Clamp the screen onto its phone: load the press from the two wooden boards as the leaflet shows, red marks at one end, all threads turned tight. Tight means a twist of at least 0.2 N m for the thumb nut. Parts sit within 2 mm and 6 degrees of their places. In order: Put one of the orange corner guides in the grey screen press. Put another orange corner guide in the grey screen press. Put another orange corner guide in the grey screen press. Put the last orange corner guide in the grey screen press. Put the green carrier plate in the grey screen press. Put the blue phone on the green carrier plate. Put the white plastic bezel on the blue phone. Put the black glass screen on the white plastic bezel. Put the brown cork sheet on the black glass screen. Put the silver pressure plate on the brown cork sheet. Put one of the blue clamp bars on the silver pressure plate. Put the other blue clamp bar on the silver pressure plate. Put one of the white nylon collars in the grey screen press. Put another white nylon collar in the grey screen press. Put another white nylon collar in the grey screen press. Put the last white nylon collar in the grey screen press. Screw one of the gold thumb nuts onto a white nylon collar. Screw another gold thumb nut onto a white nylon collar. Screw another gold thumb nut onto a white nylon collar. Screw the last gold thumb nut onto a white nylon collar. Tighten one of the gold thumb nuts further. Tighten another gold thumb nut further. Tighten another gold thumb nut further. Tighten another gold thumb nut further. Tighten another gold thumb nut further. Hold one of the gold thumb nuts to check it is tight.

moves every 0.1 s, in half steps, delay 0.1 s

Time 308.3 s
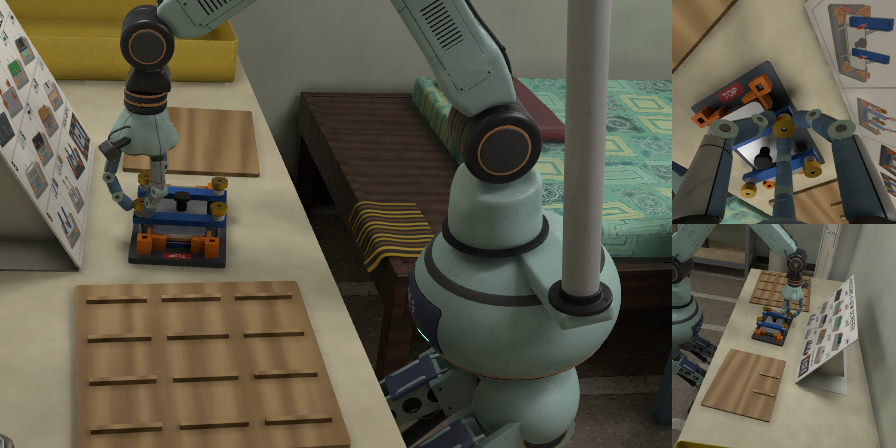C529 R451694608500600500442500581022t500480647i517510647m484510648e524585618

Rt500512495i487493493m515491492
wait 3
R500500500500514500500
R500500500500530500500
R500500500500538500500
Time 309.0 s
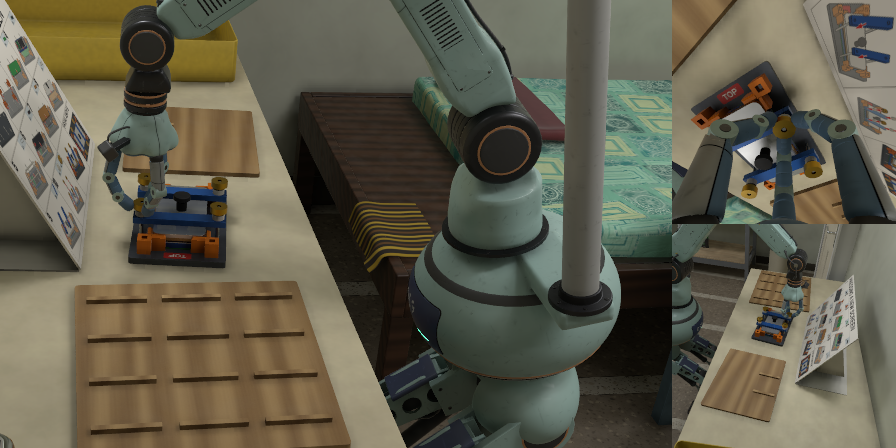C529 R451694608500600500445500583019t500483647i516508646m485509647e524585618

R500500500500538500500
R500500500500536500500t500511494i484496492m513488491
R500500500500532500500t500513494i481496491m514486490
R500500500500528500500t500514493i479495489m515484489
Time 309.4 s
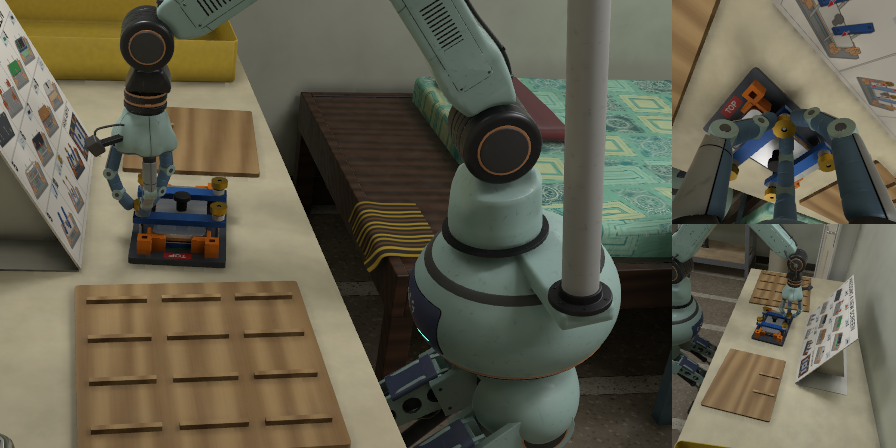C529 R451694608500600500470500595019t500483646i517506646m487511647e523585618

R500500500500524500500i479496490m514483490
R500500500500522500500m513482490
R499498498500520500500i479497490m512481490
R497498499500516500500m511480490
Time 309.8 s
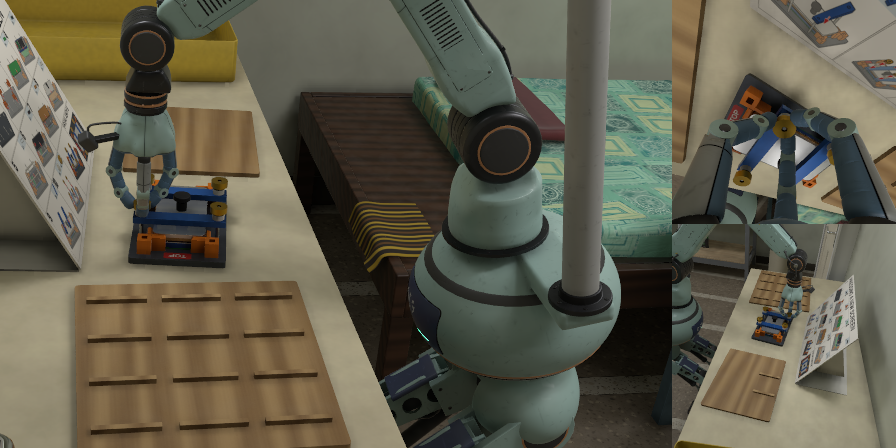C529 R451695608500600500488500599019t500483646i517506646m489513646e523585618

R498500501500514500500m510478490
R500500500500512500500
R499498498500508500500i479499490m509477489
hold
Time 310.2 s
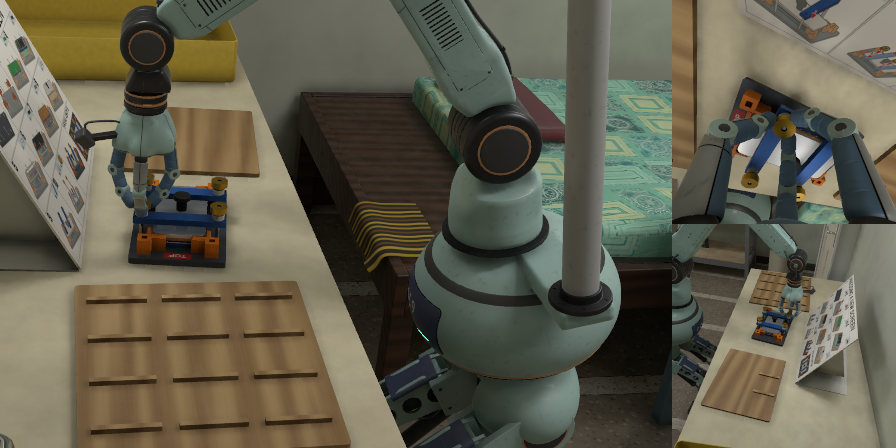C529 R451695608501600500498500600019t500482646i517506646m489513646e523585618

R497500499501504502500
hold
R499498498500502500500t501515493i479499491m509476489
hold
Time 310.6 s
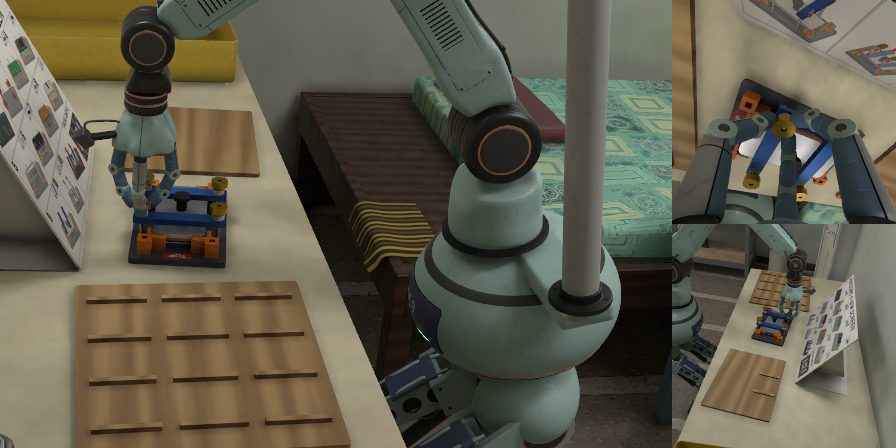C529 R451695608500600500499500600019t500482646i516507646m489513646e524585618

Rt501511495i486496494m510484492
Rt500504498i495499498m503494498
Rt500499500i501500500m499500500
Rt500497500i502502500m496501500
Rt500495500i504503500m495501500
Rt500495500i504504500m492500500
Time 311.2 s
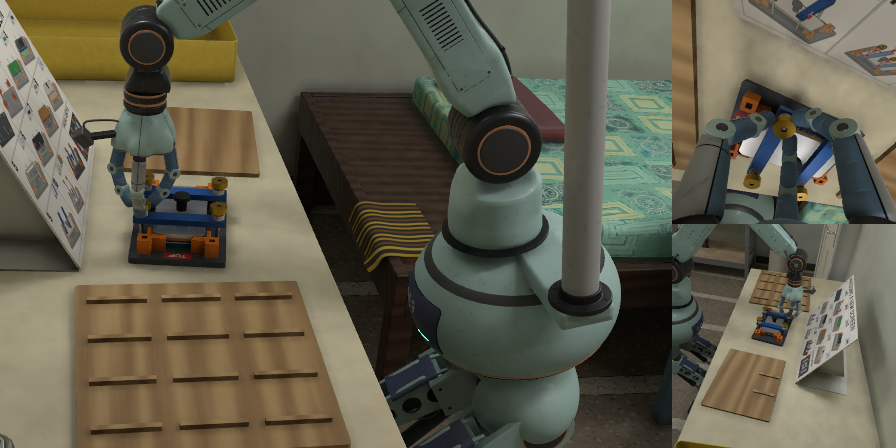C529 R451694608500600500500500600025t500479647i518509646m487516646e523585618

Rt500497500m492498500
Ri501502500m495498500
Rm498498500
hold
R500496500500492500500
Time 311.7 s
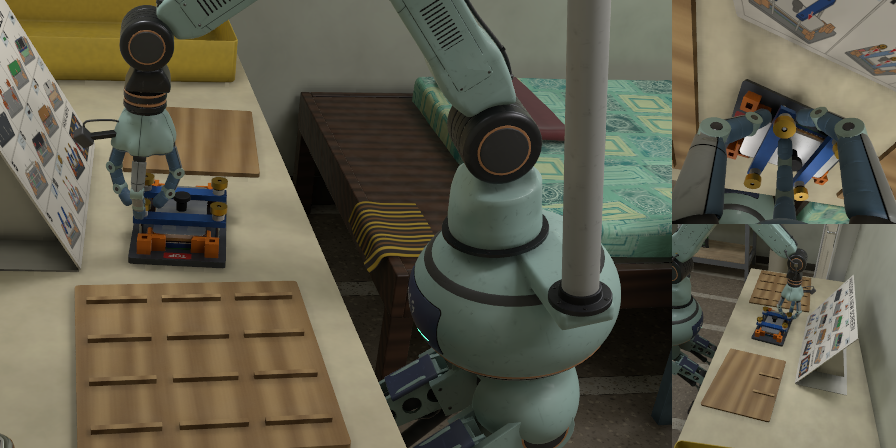C529 R451694608500600500500500600033t500475647i521512646m479513646e524585618

R500486500500456500500
R501478502500418500500
R503474505500400500500
R507478507500396500500
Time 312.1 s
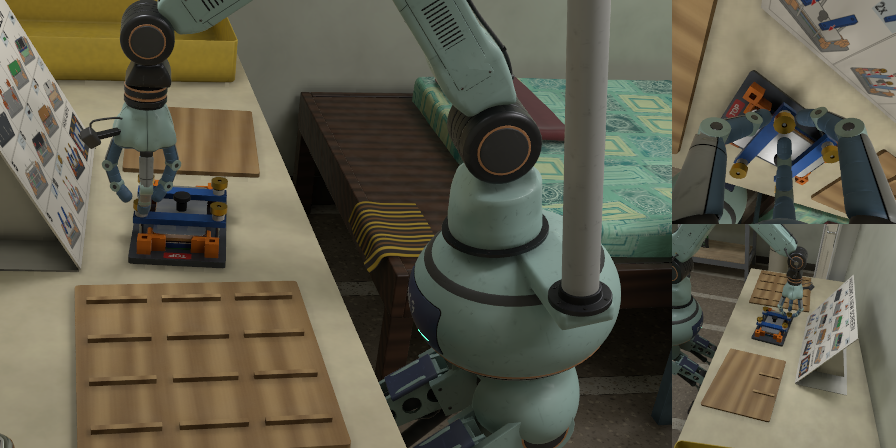C529 R451692608500600500468500595033t500475647i521512646m479513646e525584618

R515486514502396499500
R522492519502396499500
R528498524500396500500
R532500529500398500500
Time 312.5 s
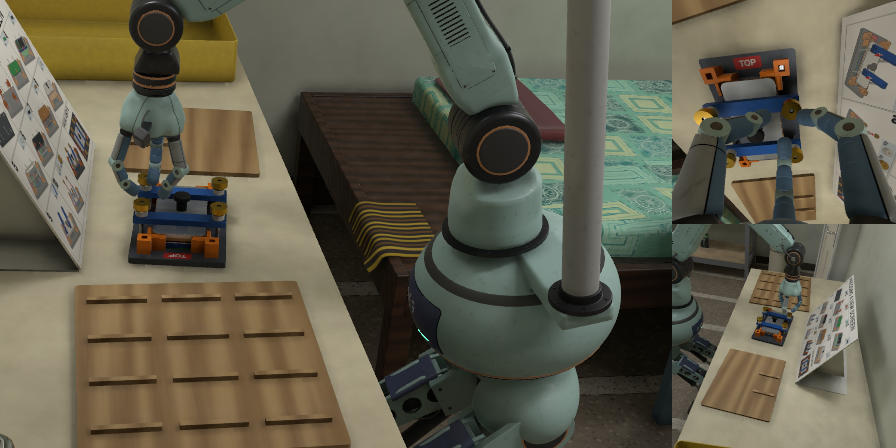C529 R454688611500600500410500544033t500475647i521512646m479513646e529582619

R534500532502396499500
R535500530502396499500
R535500530502394499500
R535500530502398499500
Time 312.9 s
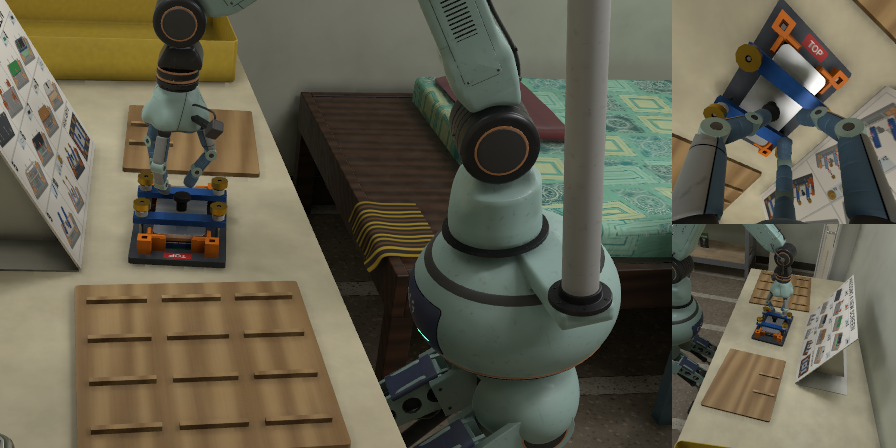C529 R462688617500600500406500467033t500475647i521512646m479513646e535578622

R536500531502396499500
R533500531502396499500
R533500531502396499500
R535500530502398499500
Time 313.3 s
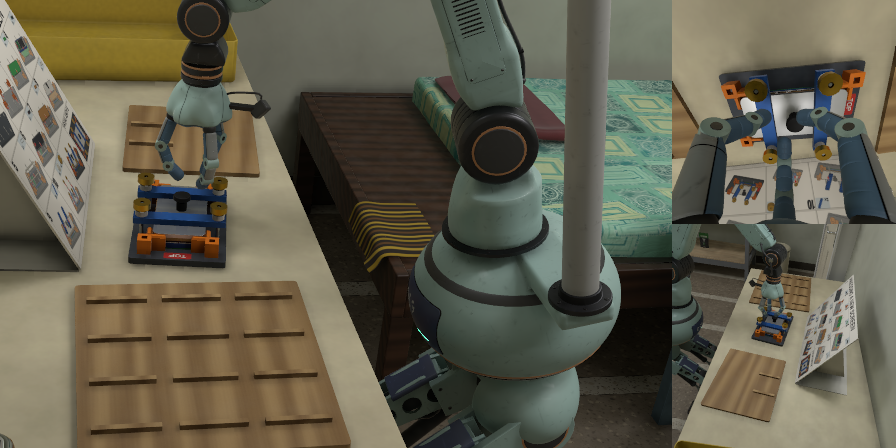C529 R469688624500600500458500409033t500475647i521512646m479513646e541575623

R530500526502396499500
R525504522502396499500
R516512516502396499500
R511520509502396499500
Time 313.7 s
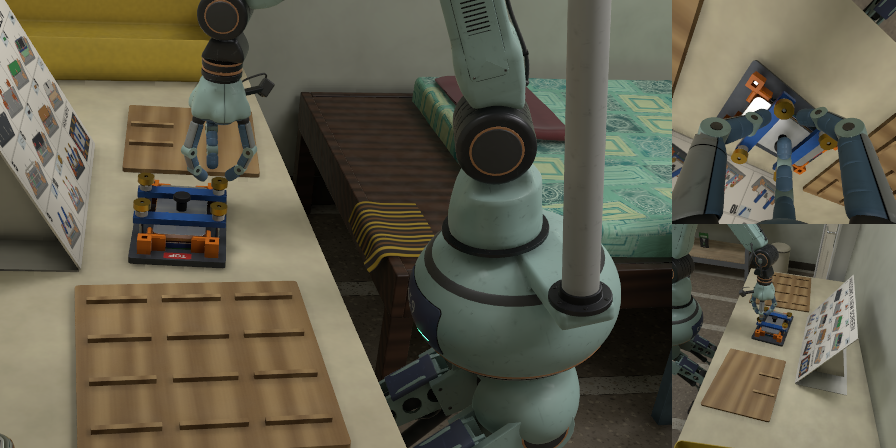C529 R476689630500600500534500406033t500475647i521512646m479513646e545573624

R505526504502394499500
R500524500500404500500
R500516500500442500500
R500506500500478500500
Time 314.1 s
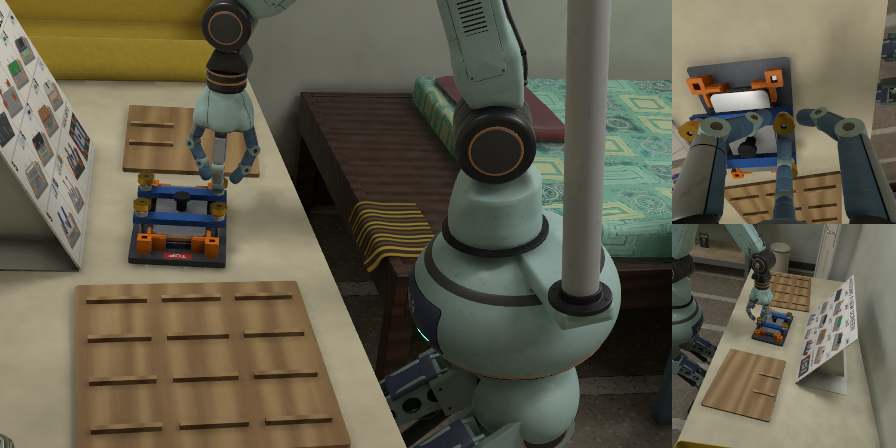C529 R477693631500600500590500456033t500475647i521512646m479513646e543574624

hold
R500500500
Rt500505500i496498500m504497500
R500500500500504500500
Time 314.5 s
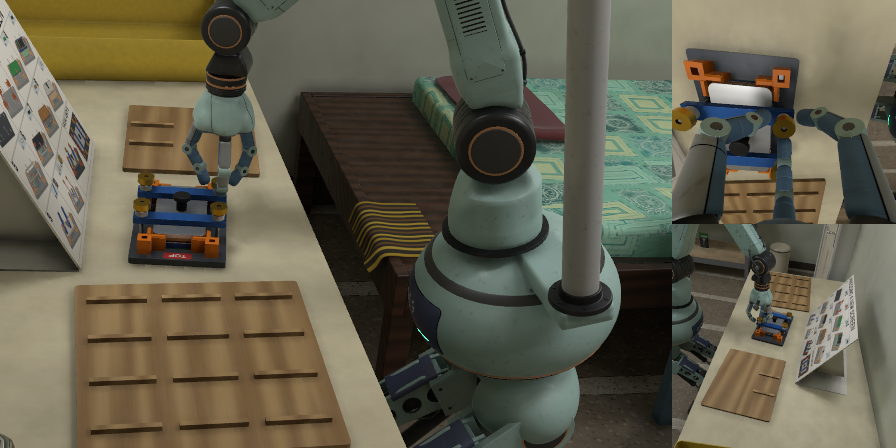C529 R477694631500600500594500465033t500476647i521512646m479513646e542574624

R500500500500506500500t500505500i496498500m504497500
R500500500500510500500t500505500i496498500m504497500
R500500500500522500500t500501500i496498500m504498500
R500500500500556500500t500501500i499500500m501500500
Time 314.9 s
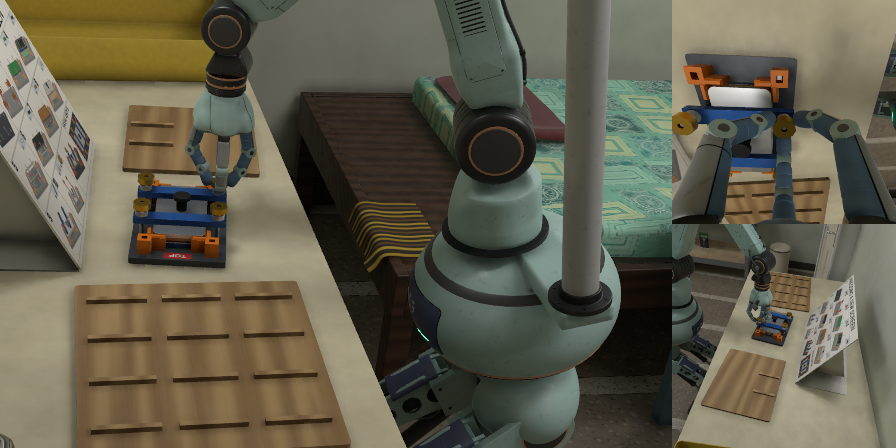C529 R477694631500600500591500458022t500481647i517510647m483510647e542574624

R500500500500588500500t500504498i495498498m504497498
R500500500500602500500t500508496i491496495m508493495
R500500500500606500500t500510495i489494494m510491493
R500500500500608500500t500508497i491495496m508491495
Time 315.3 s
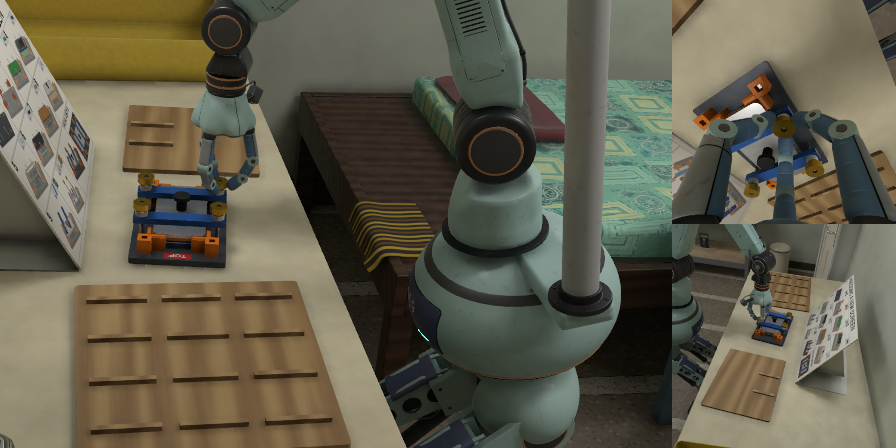C529 R477694631500600500547500412020t500482646i516509646m485511646e542574624

R500500500500610500500t500506497i494497497m505492496
R500500500500606500500t500506498m505492497
R501500502500608500500
R501500502498608501500i493498497
